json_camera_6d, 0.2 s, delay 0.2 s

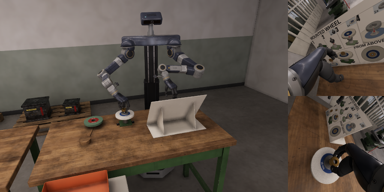R -159 100 1472, 3 92 38, 94 10 -31, 31, tips 14 24 124, 24 69 125, 6 70 125, -10 43 56, -22 42 51. L 211 5 1502, 3 92 38, -62 -28 74, 66, tips 15 -6 124, 24 -87 125, 6 -87 125, -9 -40 66, -21 -39 59. Base. Camera 782, -3 -92 -38
{"right": {"position": [-0.159, 0.100, 1.472], "rotation": [0.327, -0.369, 0.870, 0.944, 0.098, -0.314], "gripper": 0.031, "thumb": [0.014, 0.024, 0.124], "index": [0.024, 0.069, 0.125], "middle": [0.006, 0.070, 0.125], "ring": [-0.010, 0.043, 0.056], "little": [-0.022, 0.042, 0.051]}, "left": {"position": [0.211, 0.005, 1.502], "rotation": [-0.786, 0.260, -0.561, -0.618, -0.280, 0.735], "gripper": 0.066, "thumb": [0.015, -0.006, 0.124], "index": [0.024, -0.087, 0.125], "middle": [0.006, -0.087, 0.125], "ring": [-0.009, -0.040, 0.066], "little": [-0.021, -0.039, 0.059]}, "base": [0.000, 0.000, 0.000]}

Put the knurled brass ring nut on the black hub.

{"right": {"position": [-0.154, 0.109, 1.477], "rotation": [0.344, -0.365, 0.865, 0.939, 0.106, -0.328], "gripper": 0.016, "thumb": [0.016, 0.047, 0.118], "index": [0.023, 0.058, 0.123], "middle": [0.006, 0.058, 0.121], "ring": [-0.010, 0.043, 0.055], "little": [-0.021, 0.042, 0.052]}, "left": {"position": [0.211, 0.005, 1.502], "rotation": [-0.786, 0.260, -0.562, -0.618, -0.280, 0.735], "gripper": 0.066, "thumb": [0.015, -0.006, 0.124], "index": [0.024, -0.088, 0.125], "middle": [0.006, -0.087, 0.125], "ring": [-0.009, -0.040, 0.066], "little": [-0.021, -0.039, 0.059]}, "base": [0.000, 0.000, 0.000]}
